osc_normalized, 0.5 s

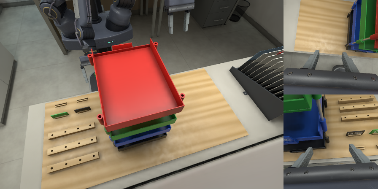R 492 -59 131, 70 -1 -71, -1 -100 0, 96. L 505 343 352, 42 0 -91, 1 -100 0, 60. Base. Camera 1012 9 749, -50 17 -85, 29 96 3

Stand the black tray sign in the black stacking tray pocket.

[0.321, -0.561, -0.283, 0.008, -0.006, 0.002, -0.75, 0.000, 0.000, 0.000, 0.000, 0.000, 0.000, -0.08, 0.000, 0.000, 0.000]
